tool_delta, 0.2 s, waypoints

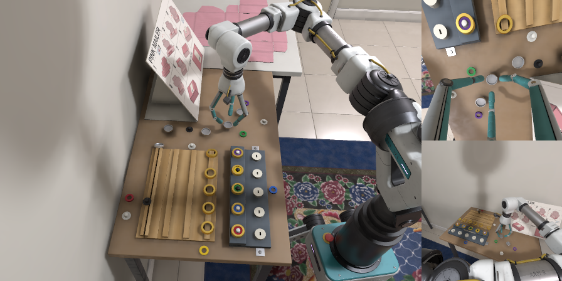R 78 867 775, 0 100 0, -74 0 67, 42, tips 0 -27 200, 24 14 200, -23 13 200. Camera 907, 1 79 62, 100 -2 0

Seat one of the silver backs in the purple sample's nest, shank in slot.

R500500518500500501499t500501500i499499500m499500500
